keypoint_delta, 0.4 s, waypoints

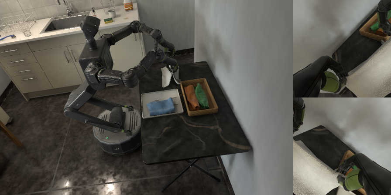R 60 898 1270, 0 100 0, 100 0 9, 2, tips 16 40 123, 24 57 125, 6 57 125, -10 43 56, -22 42 51. L 62 897 1480, 0 100 0, -99 0 14, 0, tips 16 -41 123, 23 -56 125, 6 -55 125, -10 -43 56, -22 -42 51. Base. Camera 1029, -10 66 74, 99 15 0

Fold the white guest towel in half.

R476452496504499500495499499t500511496i499492497m500494498r500500500l500500500 L476452496500501500500501501t500489496i499508497m500505498r500500500l500500500 B500500500
